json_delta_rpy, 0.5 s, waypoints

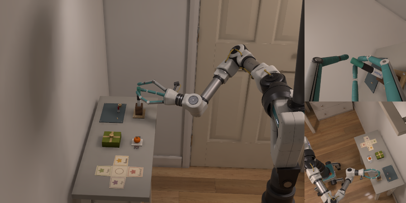R 641 -449 150, 92 -39 0, 1 2 -100, 27, tips 0 -29 200, 13 7 200, -14 8 200. Base. Camera 502 1375 1301, 3 -83 -56, -100 -4 0

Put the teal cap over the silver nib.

{"arm": {"position": {"x": 0.0, "y": -0.1, "z": -1.0}, "rotation": {"roll": 0.0, "pitch": 0.1, "yaw": 0.0}, "grip": 0.20, "thumb": {"thumb_x": 0.0, "thumb_y": 0.5, "thumb_z": -0.4}, "index": {"index_x": 5.0, "index_y": 3.0, "index_z": 0.0}, "middle": {"middle_x": -4.9, "middle_y": 3.1, "middle_z": -0.1}}, "base": {"forward": 0.0, "left": -0.1, "turn_left": 0.0}}
